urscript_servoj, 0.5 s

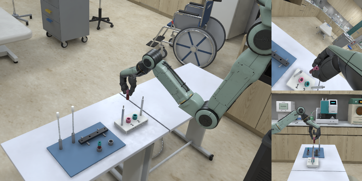R joints -13 9 116 -10 -90 12, 592 98 961, -2 -3 -100, 100 -5 -2, 8, tips 19 40 149, 31 67 151, 8 67 150, -13 50 72. Torso joints 711. Camera -179 942 1742, 54 -63 -56, -71 -69 9
servoj([-0.2262, 0.1597, 2.0198, -0.1796, -1.5793, 0.2049])
rq_move(237)
set_thumb([0.019, 0.040, 0.149])
set_index([0.031, 0.067, 0.151])
set_middle([0.008, 0.067, 0.150])
set_ring([-0.013, 0.050, 0.072])
set_torso([0.711])

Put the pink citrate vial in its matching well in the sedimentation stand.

servoj([-0.1954, 0.0545, 1.8261, -0.1815, -1.2908, 0.2329])
rq_move(255)
set_thumb([0.020, 0.045, 0.148])
set_index([0.030, 0.065, 0.150])
set_middle([0.008, 0.065, 0.149])
set_ring([-0.013, 0.050, 0.071])
